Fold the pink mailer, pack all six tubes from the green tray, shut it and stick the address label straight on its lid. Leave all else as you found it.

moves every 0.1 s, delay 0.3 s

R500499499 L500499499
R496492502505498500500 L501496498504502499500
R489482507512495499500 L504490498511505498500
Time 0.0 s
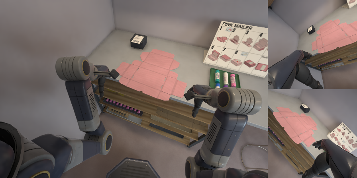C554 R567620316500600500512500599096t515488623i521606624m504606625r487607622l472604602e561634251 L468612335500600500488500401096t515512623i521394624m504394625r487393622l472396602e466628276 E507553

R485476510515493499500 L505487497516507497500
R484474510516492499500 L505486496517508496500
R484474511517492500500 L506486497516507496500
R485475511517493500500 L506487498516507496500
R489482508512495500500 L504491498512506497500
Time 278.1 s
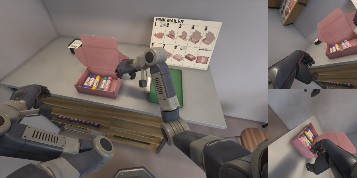C551 R494615363497593538401491515042t515519624i521575626m504575625r488576621l473578609e542620292 L415601315490593536525538411029t515475624i521431625m504432625r488431622l473429609e469623272 E494550

R533521519498499496500
R516525511
R506517504499500499500
hold
hold
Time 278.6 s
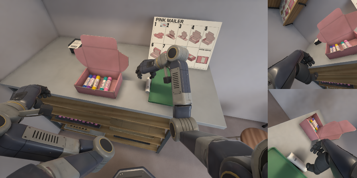C551 R519624371503594534401499513042t515519624i521575626m504575625r488576621l473578609e550620293 L415601315490593536525538411029t515475624i521431625m504432625r488431622l473429609e469624272 E494550

hold
hold
hold
R499499499
hold
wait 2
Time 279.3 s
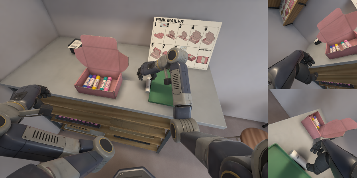C551 R520627372504594534401500513042t515519624i521575626m504575625r488576621l473578609e551620293 L415601315490593536525538411029t515475624i521431625m504432625r488431622l473429609e469624272 E494550

R500510499
R500519499
R500518499
R499513499
R498510499
R497509499
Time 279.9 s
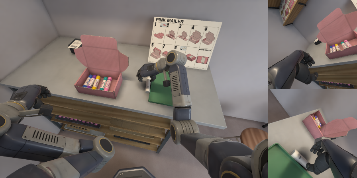C551 R519631372504594533401500513042t515519624i521575626m504575625r488576621l473578609e551622291 L415601315490593536525538411029t515475624i521431625m504432625r488431622l473429609e469624272 E494550

R495507499
R494506500
R495506500
R496505500
R498503499
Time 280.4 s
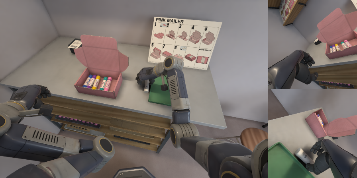C551 R518637372504594533401500513042t515519624i521575626m504575625r488576621l473578609e551623289 L415601315490593536525538411029t515475624i521431625m504432625r488431622l473429609e469624272 E494550

hold
R500499499
hold
hold
hold
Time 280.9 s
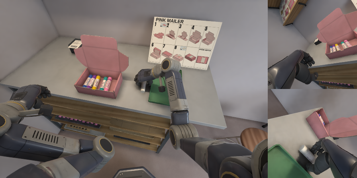C551 R516640372504594534401500513042t515519624i521575626m504575625r488576621l473578609e550624288 L415601315490593536525538411029t515475624i521431625m504432625r488431622l473429609e469624272 E494550

hold
hold
hold
Rt500505500i500494500m500495500r500496500l500494500
hold
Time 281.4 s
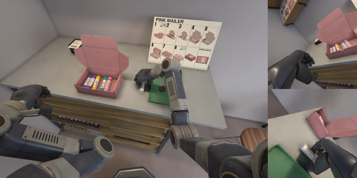C551 R516639372504594534401500513042t515519624i521575626m504575625r488576621l473578609e550624288 L415601315490593536525538411029t515475624i521431625m504432625r488431622l473429609e469624272 E494550

Rt500505500i500494500m500495500r500495500l500494500
Rt500504500i500494500m500495500r500496500l500495500
Rt500504500i500494500m500495500r500496500l500495500
Rt500504500i500494500m500495500r500496500l500495500
Rt500504500i500493500m500495500r500496500l500495500
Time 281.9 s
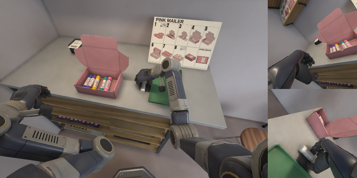C551 R516639372504594534401500513032t515523624i521570626m504571625r488572621l473572609e550624288 L415601315490593536525538411029t515475624i521431625m504432625r488431622l473429609e469624272 E494550

Rt500499500i500498500m500495500r500496500l500495500
Rm500495500r500496500l500496500
Rt501507498i499495498m500499499r500492500l500494500
Rt501516497i499492498l500496500
Rt502522494i499489496m500498498
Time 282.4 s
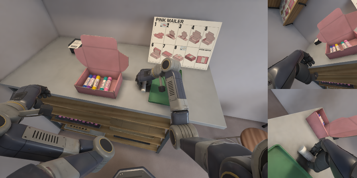C551 R516639372504594534401500513023t515525625i521563626m504564626r488565621l472564609e550624288 L415601315490593536525538411029t515475624i521431625m504432625r488431622l473429609e469624272 E494550

Rt501519495
Ri500487496m500495498r500497499l500499500
hold
R500497499
R500491499
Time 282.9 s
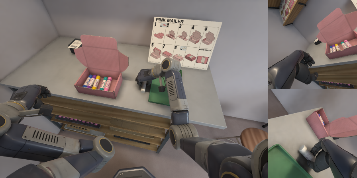C551 R516639372504594534401500513021t515528624i521563626m504564625r487559622l472559609e550624288 L415601315490593536525538411029t515475624i521431625m504432625r488431622l473429609e469624272 E494550

R500481499
R500469499
R496462494501500502500
R483465480501501506500
R470470471501501509500
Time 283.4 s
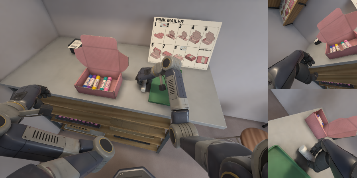C551 R516635372504594534401500513021t515527624i522563626m504563625r487558621l472558609e550623289 L415601315490593536525538411029t515475624i521431625m504432625r488431622l473429609e469624272 E494550

R461468475501501509500
R455467486501502507500
R450472496501502504500
R446481504500501503500
R444493510500501502500
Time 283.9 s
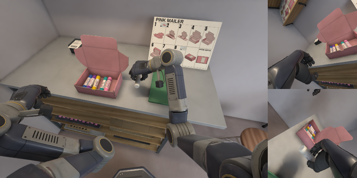C551 R504617363494593536402488514021t515527624i522563626m504563625r487558621l472558609e546622290 L415601315490593536525538411029t515475624i521431625m504432625r488431622l473429609e469624272 E494550

R445505513500502500500
R447516516
R455519515501501500500
R476512508
hold
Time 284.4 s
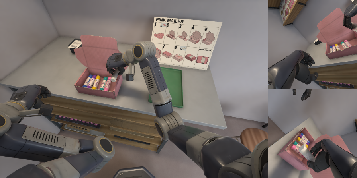C551 R474610366491593535403484518021t515527624i522563626m504563625r487558621l472558609e535614296 L415601315490593536525538411029t515475624i521431625m504432625r488431622l473429609e469624272 E494550

R502500499
hold
hold
hold
R501500500
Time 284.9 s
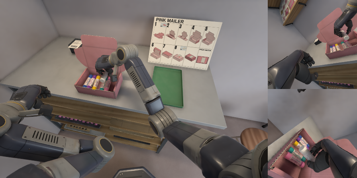C551 R462615370492593536403484518021t515527624i522563626m504563625r487558621l472558609e530611297 L415601315490593536525538411029t515475624i521431625m504432625r488431622l473429609e469624272 E494550

hold
hold
R497512500
R493525501
R495529500
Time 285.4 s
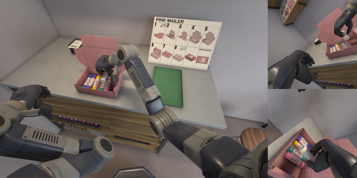C551 R462615370492593536403484518021t515527624i522563626m504563625r487558621l472558609e530612297 L415601315490593536525538411029t515475624i521431625m504432625r488431622l473429609e469624272 E494550

R498526499
R500523498
R500519499t500518495m500497499
R501514499
R501510499
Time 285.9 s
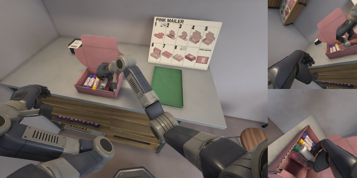C551 R460628371492593536403484518021t515527624i522563626m504563625r487558621l472558609e531615294 L415601315490593536525538411029t515475624i521431625m504432625r488431622l473429609e470624272 E494550

R501508499
hold
hold
R499500500498500498500
R494494500498500497500
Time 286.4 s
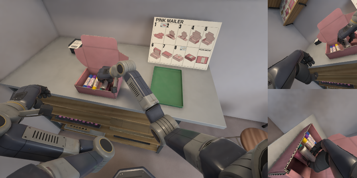C551 R459633371491592538403483518021t514528624i522563626m504564625r487559621l472558609e531617292 L415601315490593536525538411029t515475624i521431625m504432625r488431622l473429609e469624273 E494550

R485493502499500497500
R478495503500500498500
R478499503500500498500
R484503502500500497500
R492506501500500497500
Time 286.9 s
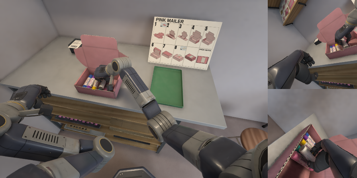C551 R455631372495593536403487518021t514527624i522562626m504564625r487558621l472558609e529614294 L415601315490593536525538411029t515475624i521431625m504432625r488431622l473429609e469624272 E494550

R498507500499500498500
R501506499499500499500
hold
hold
hold
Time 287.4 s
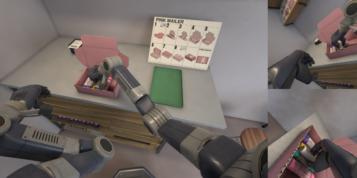C551 R449633373499594535402492518021t514527624i522562626m504564625r487559622l472558609e524608297 L415601315490593536525538411029t515475624i521431625m504432625r488431622l473429609e470624272 E494550

hold
Rt503518495i498487496r501496498
hold
hold
hold
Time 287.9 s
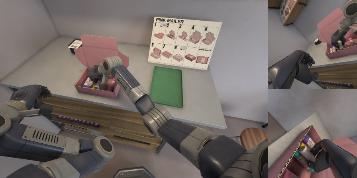C551 R449633373499594535402492518021t514528624i522562626m504564625r487559622l472558609e523608297 L415601315490593536525538411029t515475624i521431625m504432625r488431622l473429609e469624272 E494550

Rr501498499
hold
hold
hold
Rt502510498i500493498m500498500r500499500 L506498501500502500500
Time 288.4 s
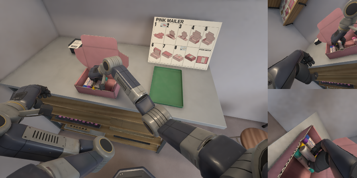C551 R449633373499594535402492518021t514527624i520562626m504564625r488559621l472558609e523608297 L415601315490593536525538411029t515475624i521431625m504432625r488431622l473429609e470624272 E494550

Rt500501500i500499500m500499500r499500500 L512497504500503500500
Rt500499500i500501500m500501500r500501500l500502500 L515496505500504500500
R502500499t500497500i500503500m500503500r500503500l500503500 L515496505500504500500
R502491499500500502500t500497500i500504500m500504500r500505500l500505500 L514496505500504500500
R503478499501500504500t501494500i500511500m500507500r500511500l500509500 L514496505500504500500
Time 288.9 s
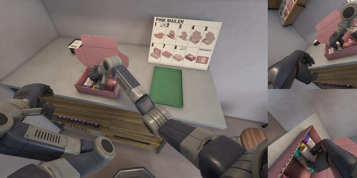C551 R449633373499594535402492518023t513526625i520563626m504564626r488559621l472558609e523608297 L418600316491593536522538410029t515475624i521431625m504432625r488431622l473429609e470623272 E494550

R508463497502501509500t501493500i500511499m500508500r500511500l500514501 L515496504500504500500
R516455494502502514500t501495500i500508499r500511501l500512500e508512494 L515496504501504500500
R530461488501507514500m500504500l500509500 L515496504501504500500
R543472482499513510500t501500500 L514496504500504500500
R551481478498517508500i500499500r500501500 L514496504500504500500
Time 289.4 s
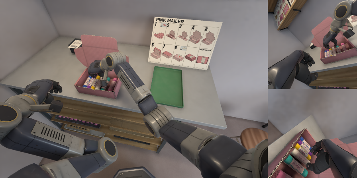C551 R451622372490592537404482519039t514519625i520574626m504573625r488571621l472571610e525609297 L426599319494593537515537408029t515475624i521431625m504432625r488431622l473429609e473623271 E494550

R553485477497518506500 L514496504500505500500
R554486477496519505500 L514496504500504500500
R553486477496519506500 L514496505500504500500e508497499
R553487476496519506500 L514497505500504500500
R554487476496519505500 L514497505500504500500
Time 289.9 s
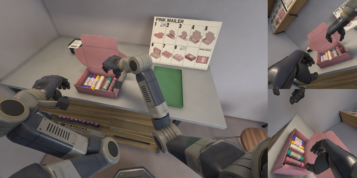C551 R475608362484591539417466544042t515518625i520575625m504575626r488575622l472577609e534622286 L434596322497593537508537408029t515475624i521431625m504432625r488431622l473429609e475622271 E494550

R554487476496518505500 L513496504500504500500
R553486477496518506500 L513496504500504500500
R553486477496519506500 L514496505501504500500
R553486476496519505500 L514496505501504500500
R554486476496519505500 L514497504500504500500
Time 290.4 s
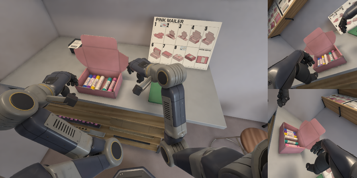C551 R505601350486591538442461572042t515518625i520575625m504575626r488575622l472577609e541629276 L441595325500593537501537407029t515475624i521431625m504432625r488431622l473429609e477621271 E494550

R550487478496517505500 L512497504500504500500
R530492487497510503500 L507498502
R510498495 L502499500500501500500
hold
hold
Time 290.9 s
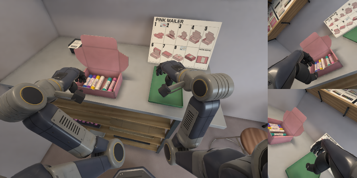C551 R532594338489592537473461588042t515518625i520575625m504575626r488575622l472577609e544630276 L448593328502593537494538408029t515475624i521431625m504432625r488431622l473429609e479620271 E494550

hold
hold
R499499499
R499498499500501500500
hold
hold
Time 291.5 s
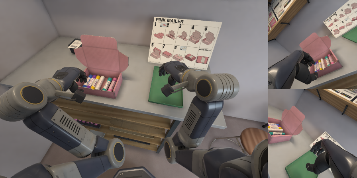C551 R533594338489593536474463589042t515518625i520575625m504575626r488575622l472577609e544630277 L449593328502593537493537407029t515475624i521431625m504432625r488431622l473429609e479620271 E494550

hold
B500502499
B500508497
B500517494
B500526490
B500535487
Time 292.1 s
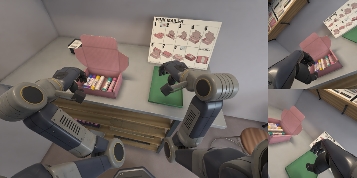C551 R533594338489593536475463589042t515519625i520575625m504575626r488575622l472577609e544629278 L449593328502593537493537407029t515475624i521431625m504432625r488431622l473429609e479620271 E494550

B500543484
B501549481
B501554479
B501559477
B501563476
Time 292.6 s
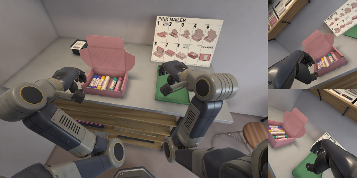C551 R533594338489593536475463589042t515519625i520575625m504575626r488575622l472577609e546629278 L448593328502593537493537407029t515475624i521431625m504432625r488431622l473429609e481620271 E494550

B501566475
B501568474
B502569473
L500500499 B502568474
B501565475
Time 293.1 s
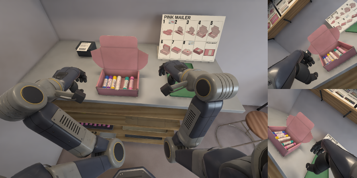C551 R533594338489593536475463589042t515518625i520575625m504575626r488575622l472577609e547629279 L449593329502593537493537407029t515475624i521431625m504432625r488431622l473429609e483620271 E494550

B501562476
B501558478
B500552480
B500546482
R502500499 B501539485
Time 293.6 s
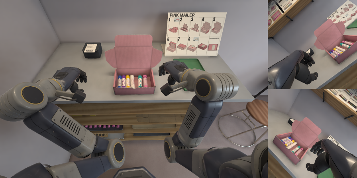C551 R533594338490593536475463589042t515518625i520575625m504575626r488575622l472577609e547629278 L449593329502593537493537408029t515475624i521431625m504432625r488431622l473429609e483620271 E494550

B501532488
B500523491
B500514494
hold
hold
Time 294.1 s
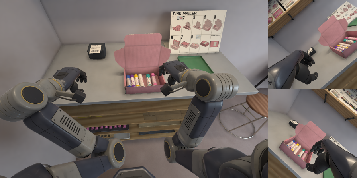C551 R534594338490593536475463589042t515519625i520575625m504575626r488575622l472577609e546629278 L449594328503593537493537407029t515475624i521431625m504432625r488431622l473429609e482620271 E494550

hold
hold
hold
hold
hold
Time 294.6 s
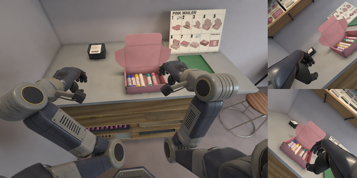C551 R533594338489593536475463589042t515518625i520575625m504575626r488575622l472577609e544629277 L449593328502593537493537407029t515475624i521431625m504432625r488431622l473429609e479620271 E494550

hold
R500500499 L500500499
R500505499e500505500 L500505499e500505500
R500513499e500514500 L500513499e500514500
R500520499e500520499 L500520499e500520499
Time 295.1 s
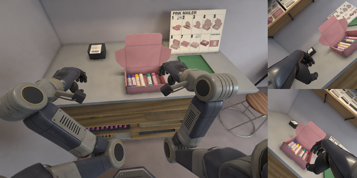C551 R533594338490593536475463589042t515518625i520575625m504575626r488575622l472577609e544629277 L449593328502593537493537407029t515475624i521431625m504432625r488431622l473429609e479620271 E494550

R500522499e501522498 L500522499e499522498
R500520499e500521500 L500520499e500521500
R500514499e499516504 L500514499e501515504
R499506499e499508504 L500506499e501507504
hold
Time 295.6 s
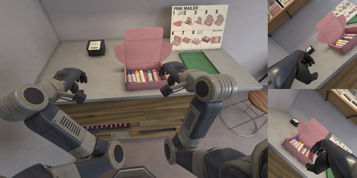C551 R533595338490593536475463589042t515519625i520575625m504575626r488575622l472577609e545629276 L449594328502593537493537407029t515475624i521431625m504432625r488431622l473429609e479620270 E494550

hold
hold
hold
E501498
E506484
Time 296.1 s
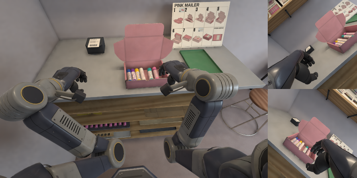C551 R533594338490593536475463589042t515518625i520575625m504575626r488575622l472577609e544629278 L449593328502593537493537408029t515475624i521431625m504432625r488431622l473429609e480620271 E494550

E513464
E517452
E514460
hold
hold
hold
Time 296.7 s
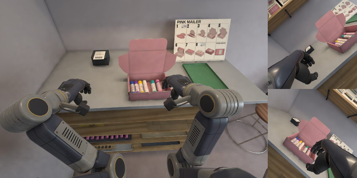C544 R538596335491593536479463590042t515518625i520575625m504575626r488575622l472577609e546632275 L453596330504593537489537408029t515475624i521431625m504432625r488431622l473429609e481623271 E497543

hold
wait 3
L500499499
L500496501501500500500
L502492505503500499500e497499504
L503487509505500498500e495499506
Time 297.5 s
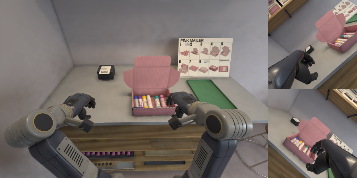C539 R541598334492593537481463591042t515518625i520575625m504575626r488575622l472577609e548634273 L456598330505593537487537408029t515475624i521431625m504432625r488431622l473429609e483624271 E499538

L504482511507501497500e494498508
L506476514509501497500e493497511
L508472516510502497500e491496513
L510468517511502496500e489496514
L511464517512503495500e487495515
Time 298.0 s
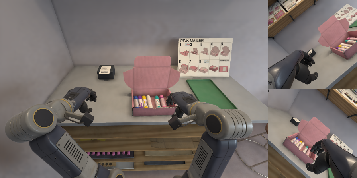C539 R541598334492593537481463591042t515519625i520575625m504575626r488575622l472577609e548634273 L458591335508589545487546412029t515475624i521431625m504432625r488431622l473429609e481624273 E499538

L513460516513504495500e484495517
L516457516513504495500e481494518
L518457515513505495500e478494518
L520457512513507495500e475493518
L522459510512508495500e471492518
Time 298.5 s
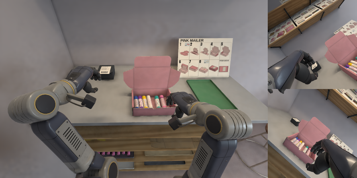C539 R541598334492593537481463591042t515519625i520575625m504575626r488575622l472577609e548634272 L465571346517576562487564425029t515475624i521431625m504432625r488431622l473429609e474620282 E499538

L524462509510508495500e468491517
L526468507508509495500e465490515
L527475506506510496500e462490513
L526482506503510496500e460488511
L524489506500509496500e458486508
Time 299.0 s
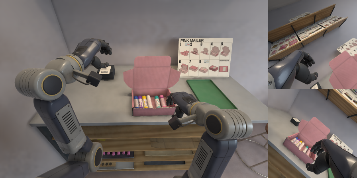C539 R541598334492593537481463591042t515519625i520575625m504575626r488575622l472577609e548634272 L478548353532560573484579441029t515475624i521431625m504432625r488431622l473429609e460615293 E499538

L523494504498509496500e456483506
L520499503496508495500e455482503
L517504502494507495500e455480500
L513509500492506494500e453477496
L509513499489504494500e455474494
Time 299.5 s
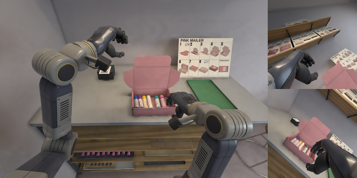C539 R541598333492593537481463591042t515519625i520575625m504575626r488575622l472577609e548634272 L492541357548557566480581445029t515475624i521431625m504432625r488431622l473429609e437607299 E499538

L505518500487503494500e457472491
L501523500486501494500e459472488
L495528502484499494500e462472485
L489531504483497494500e465471482
L484534505482495494500e468472480
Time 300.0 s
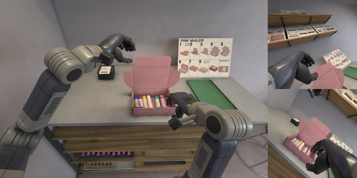C539 R541598333492593537481463591042t515518625i520575625m504575626r488575622l472577609e548634272 L498549357559563550484571431029t515475624i521431625m504432625r488431622l473429609e413593297 E499538

L480534505483494494500e473474480
L476533505484492495500e475476479
R501499499 L475531505484491495500e479477480
L475528503486491495500e484480482
L476525502488492495500e488483484
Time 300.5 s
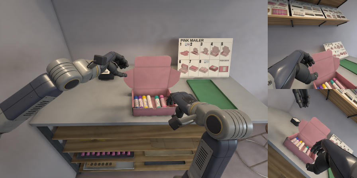C539 R541598333492593537481463591042t515518625i520575625m504575626r488575622l472577609e548634273 L490568360564569534498546411029t515475624i521431625m504432625r488431622l473429609e394578286 E499538

L478521501489493495500e490486486
L481516501492493496500e492487489
L486512500494494498500e495491492
L491507499496497499500e497494495
L496504499498499499500e499498498
